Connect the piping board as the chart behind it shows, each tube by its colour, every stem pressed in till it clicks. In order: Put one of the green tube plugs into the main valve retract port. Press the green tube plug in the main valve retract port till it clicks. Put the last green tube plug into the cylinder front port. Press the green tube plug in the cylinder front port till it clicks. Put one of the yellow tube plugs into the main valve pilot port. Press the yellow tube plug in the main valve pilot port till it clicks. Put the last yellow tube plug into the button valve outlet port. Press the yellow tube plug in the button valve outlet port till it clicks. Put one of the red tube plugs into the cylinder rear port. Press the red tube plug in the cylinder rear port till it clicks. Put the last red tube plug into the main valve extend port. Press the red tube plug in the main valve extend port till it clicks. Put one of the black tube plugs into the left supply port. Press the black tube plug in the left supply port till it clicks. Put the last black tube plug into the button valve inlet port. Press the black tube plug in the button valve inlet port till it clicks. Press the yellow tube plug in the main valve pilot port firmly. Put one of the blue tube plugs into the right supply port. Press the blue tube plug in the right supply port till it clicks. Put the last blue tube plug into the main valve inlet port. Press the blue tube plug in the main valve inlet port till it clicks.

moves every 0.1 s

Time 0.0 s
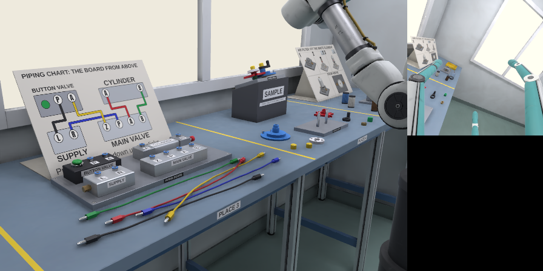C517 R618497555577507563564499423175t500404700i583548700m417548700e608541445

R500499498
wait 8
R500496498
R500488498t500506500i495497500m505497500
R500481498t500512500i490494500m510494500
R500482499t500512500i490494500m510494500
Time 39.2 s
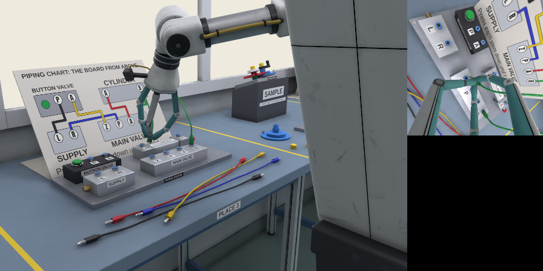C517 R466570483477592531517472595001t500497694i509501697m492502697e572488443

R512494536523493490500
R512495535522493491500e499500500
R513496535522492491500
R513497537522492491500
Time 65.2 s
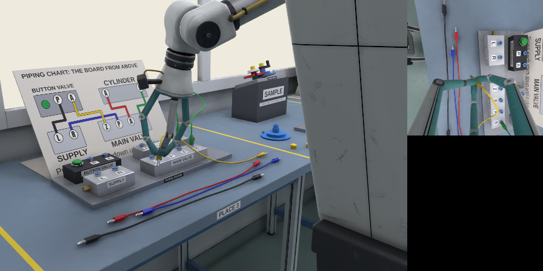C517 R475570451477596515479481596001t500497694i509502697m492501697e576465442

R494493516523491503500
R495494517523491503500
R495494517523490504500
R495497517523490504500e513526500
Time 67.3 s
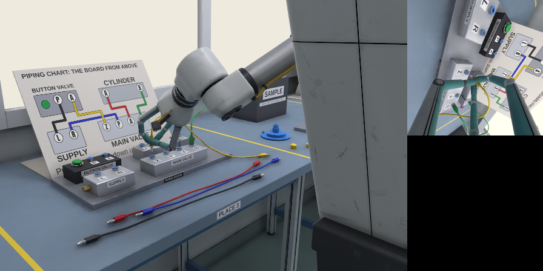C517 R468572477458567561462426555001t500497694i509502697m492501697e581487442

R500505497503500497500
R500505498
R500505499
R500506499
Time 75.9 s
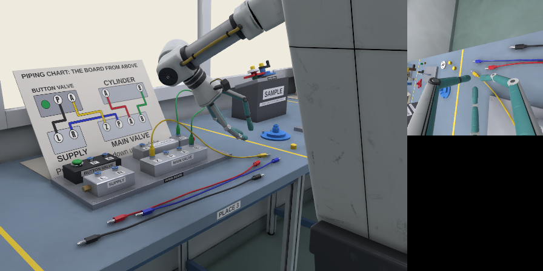C517 R530576508566573520430569481026t500481700i517510699m483510699e548482441

R518519510500495495500
R511513505
hold
hold
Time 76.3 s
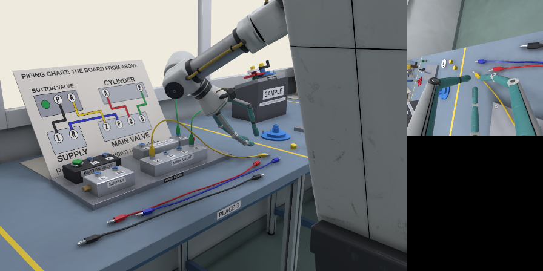C517 R534580510567571522433571479026t500481700i517510699m483510699e549488441

hold
hold
R506505500500500501500
R511512502499500501500
R517518504
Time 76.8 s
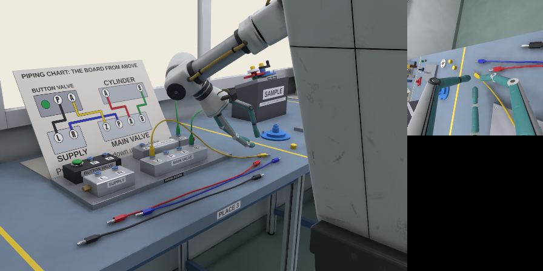C517 R535582511567571522432570479026t500481700i517510699m483510699e550489441

R518521505499499501500
R517519505
R515515503
R512512502
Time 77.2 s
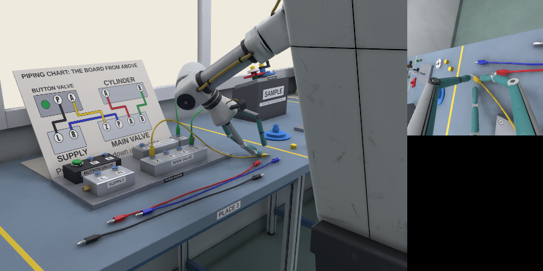C517 R541589513566572521432569478026t500481700i517510699m483510699e552493441

R509508501t500503500i498499500m502499500
R506506500t500503499i497498499m503499499
R503504499t500509497i490494496m511494496
Rt500504500i497498500m503498500
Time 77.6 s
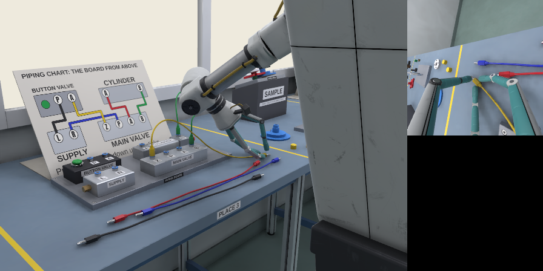C517 R543592514566572521432569478015t500486698i512507698m488507698e553495440

R500501498i499499502m501499502
Rt500501500i497499500m503499500
Rt500508496i488494495m511494495
Rt500515493i479489490m521489490
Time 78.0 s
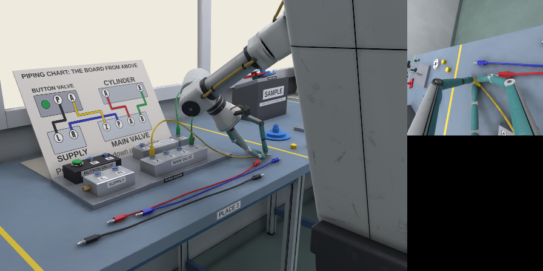C517 R543593514566572521432569478008t500491697i510504698m489504698e553495440

Rt500515493i476488488m524488488
Ri477490489m523490489
hold
hold
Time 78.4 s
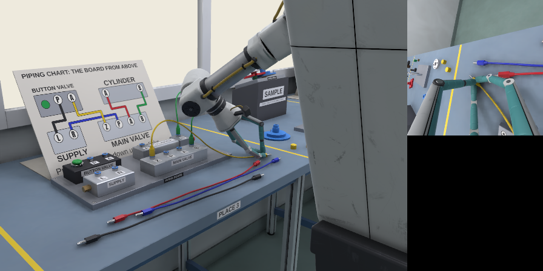C517 R543593514566572521432569478001t500497694i509502697m491502697e553495440

R502487494
R503475490500501501500
R500461482501502503500e526469508
R495454475501503506500e532463507
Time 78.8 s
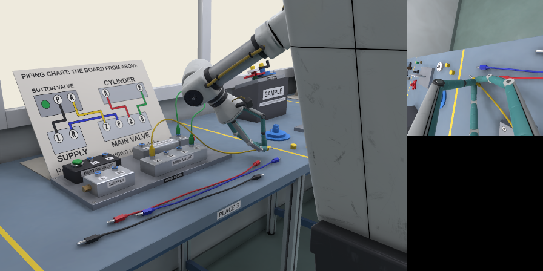C517 R543585510565573521430568479001t500497694i509502697m491502697e558490442

R487451469502505511500e536462506
R480452468503508516500e538466503
R474457470503510519500e535473500
R470461473504511521500e528479500
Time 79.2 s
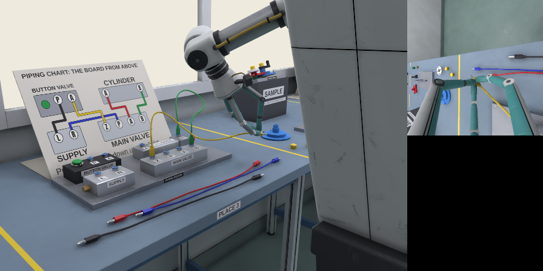C517 R536571500552583520417555488001t500497694i509502697m491502697e572477443

R466467477503511521500
R464470481504511521500
R461473484504511521500
R459475486504511522500
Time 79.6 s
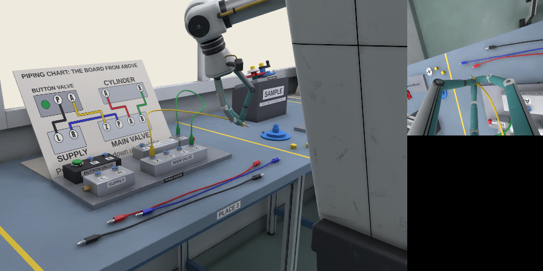C517 R524563495535592519407536499001t500497694i509502697m491502697e579472443

R457478489504511522500
R457480490504510522500
R455483493504510522500e506497500
R455484494504510522500
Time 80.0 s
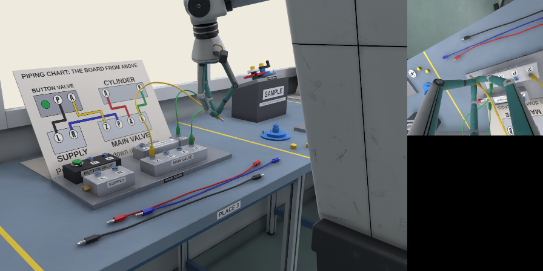C517 R506556492511597521401508514001t500497694i509502697m491502697e582471442

R454486495504511522500
R454488495504511522500
R454490496504510522500
R453492496504510522500
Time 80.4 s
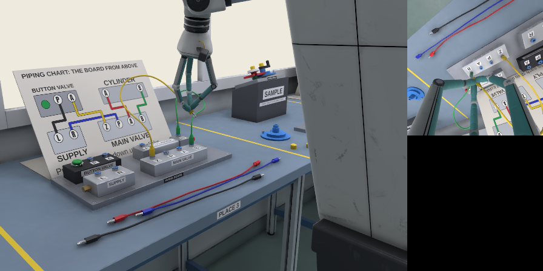C517 R491553491492597524404486525001t500497694i509502697m491502697e583471442

R453494495505510522500
R453495494505510522500e498509501
R452498493505510522500
R452500492505510522500
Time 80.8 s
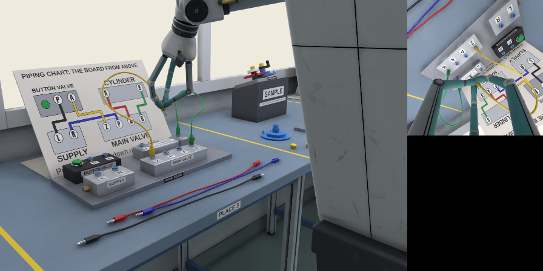C517 R471551490470589533416459535001t500497694i509502697m491502697e582474443

R453503491504510522500
R452507488504510522500
R450511485504510522500
R449518481505509521500
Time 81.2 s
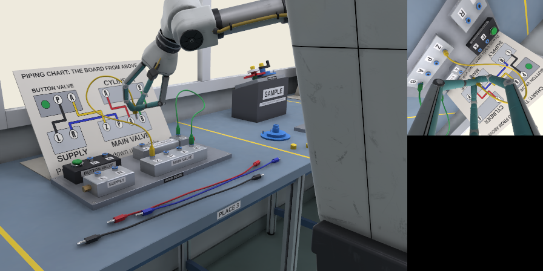C517 R454554488454578542434438542001t500497694i509502697m491502697e578482443

R451525479504508519500e478541497
R456532478503506515500e475542495
R466534481502504510500e476535495
R478533486502502506500e483528495
